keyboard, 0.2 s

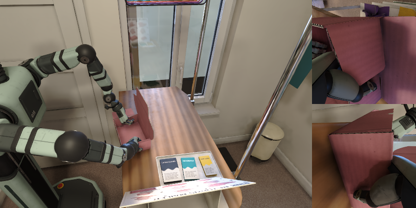R -76 774 628, 50 82 28, -37 -9 93, 5, tips 8 32 104, 18 49 105, 4 50 105, -10 50 102. L -149 774 836, 59 71 38, -20 -33 92, 0, tips 15 -34 104, 17 -45 105, 4 -41 103, -10 -36 100. Base. Camera 1661, 1 60 80, 100 -1 0

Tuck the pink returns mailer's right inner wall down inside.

R> w2 x5 L> f1 w2 B -1 -3 0.0
